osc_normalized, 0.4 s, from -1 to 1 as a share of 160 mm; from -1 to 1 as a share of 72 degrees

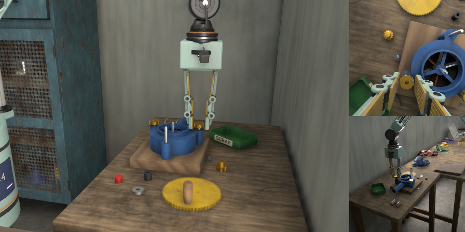R 743 172 108, 0 0 -100, -99 -10 0, 36. Base. Camera 877 -734 407, -22 93 -30, 97 23 1

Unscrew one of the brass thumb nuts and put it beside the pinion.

[0.000, 0.000, 0.000, 0.000, 0.000, -0.006, 1.00, 0.000, 0.000, 0.000]
